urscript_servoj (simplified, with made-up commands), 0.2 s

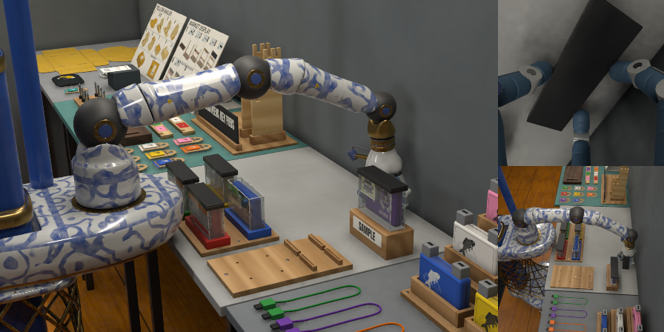R joints 3 74 -10 41 10 61 -4, 719 -68 18, 8 -1 -100, 99 -9 8, 58, tips 0 -37 147, 32 19 147, -32 19 147. Torso joints 548. Base. Camera -230 -1540 780, 35 87 -35, 92 -39 -4
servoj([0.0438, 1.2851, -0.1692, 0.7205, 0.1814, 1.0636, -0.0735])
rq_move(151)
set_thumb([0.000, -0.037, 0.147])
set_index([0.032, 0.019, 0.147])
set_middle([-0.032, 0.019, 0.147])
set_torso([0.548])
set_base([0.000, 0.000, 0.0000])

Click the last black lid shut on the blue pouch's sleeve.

servoj([0.0410, 1.2771, -0.1689, 0.7366, 0.1818, 1.0536, -0.0733])
rq_move(171)
set_thumb([0.000, -0.032, 0.145])
set_index([0.024, 0.014, 0.144])
set_middle([-0.024, 0.014, 0.144])
set_base([0.000, 0.000, 0.0001])
